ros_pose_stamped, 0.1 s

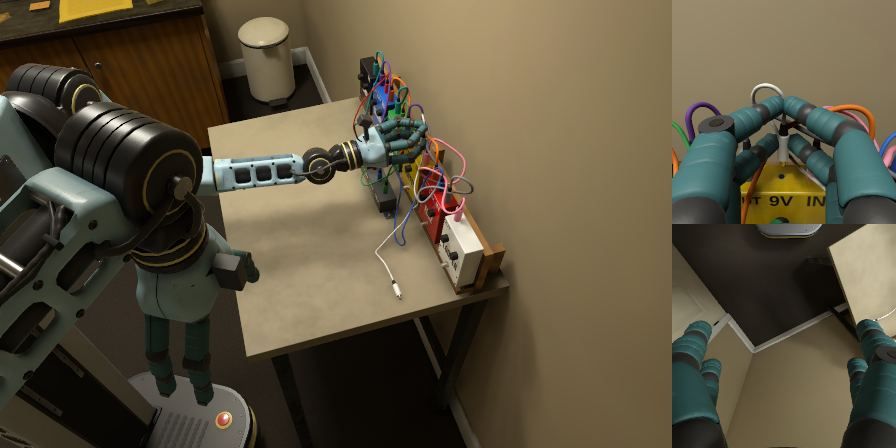R 411 -31 445, 0 0 -100, 0 100 0, 112, tips 19 -66 131, 19 66 131, -19 66 131, -19 -66 131. L 563 575 193, 87 48 11, 48 -88 0, 0, tips 19 6 130, 19 -6 131, -19 -11 131, -19 10 131. Base. Camera 601 -224 888, -17 60 -78, 97 23 -4
right_pose: {position: {x: 0.4106, y: -0.0314, z: 0.4451}, orientation: {x: 0.000, y: -1.000, z: 0.001, w: 0.001}}
right_gripper: {position: 0.1117}
right_thumb: {thumb_x: 0.0186, thumb_y: -0.0659, thumb_z: 0.1312}
right_index: {index_x: 0.0186, index_y: 0.0657, index_z: 0.1312}
right_middle: {middle_x: -0.0186, middle_y: 0.0657, middle_z: 0.1312}
right_ring: {ring_x: -0.0186, ring_y: -0.0657, ring_z: 0.1312}
left_pose: {position: {x: 0.5627, y: 0.5753, z: 0.1925}, orientation: {x: -0.646, y: -0.165, z: -0.722, w: 0.184}}
left_gripper: {position: 0.0000}
left_thumb: {thumb_x: 0.0188, thumb_y: 0.0057, thumb_z: 0.1305}
left_index: {index_x: 0.0186, index_y: -0.0064, index_z: 0.1311}
left_middle: {middle_x: -0.0186, middle_y: -0.0109, middle_z: 0.1312}
left_ring: {ring_x: -0.0186, ring_y: 0.0099, ring_z: 0.1313}
base: {forward: 0.0000, left: 0.0000, turn_left: 0.000}

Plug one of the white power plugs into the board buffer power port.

right_pose: {position: {x: 0.4107, y: -0.0314, z: 0.4450}, orientation: {x: 0.000, y: -1.000, z: 0.000, w: 0.001}}
left_pose: {position: {x: 0.5634, y: 0.5770, z: 0.1802}, orientation: {x: -0.655, y: -0.169, z: -0.714, w: 0.181}}
left_thumb: {thumb_x: 0.0188, thumb_y: -0.0173, thumb_z: 0.1155}
left_index: {index_x: 0.0186, index_y: 0.0276, index_z: 0.1051}
left_middle: {middle_x: -0.0186, middle_y: 0.0251, middle_z: 0.1062}
left_ring: {ring_x: -0.0186, ring_y: -0.0261, ring_z: 0.1063}
base: {forward: 0.0000, left: 0.0001, turn_left: 0.000}
